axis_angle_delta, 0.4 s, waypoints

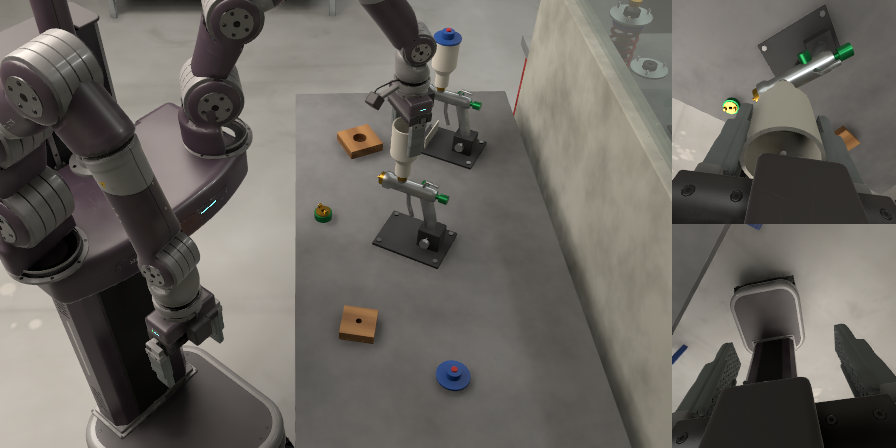R 320 -140 244, 0 0 -100, 0 -100 0, 94. L 294 484 270, 1 0 -100, 88 -47 0, 59. Base. Camera 891 -508 1179, -44 56 -71, 78 62 1

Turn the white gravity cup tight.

right position: -0.1 -0.1 0.0; rotation: 0.95 -0.20 0.26 0.1
left position: 0.0 0.1 0.0; rotation: 0.01 0.00 -1.00 49.2; gripper: 5.6
base: 0.0 0.0 0.0
